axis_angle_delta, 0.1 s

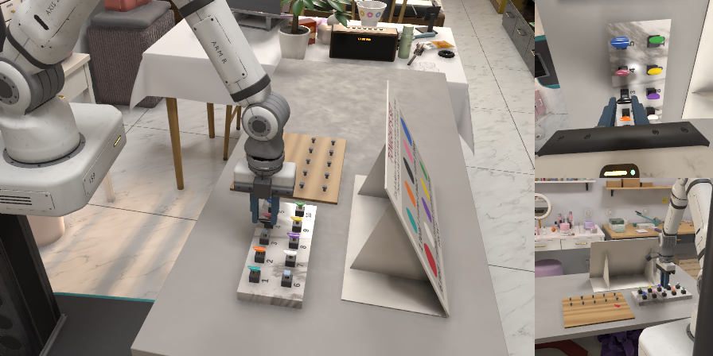R 544 -107 88, 0 0 -100, 100 -6 0, 26. Base. Camera 606 -848 699, -6 82 -57, 100 9 1

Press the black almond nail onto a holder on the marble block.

position: -0.1 -0.5 -0.3; rotation: -0.16 -0.06 -0.98 1.4; gripper: 1.7
base: 0.0 0.0 0.0
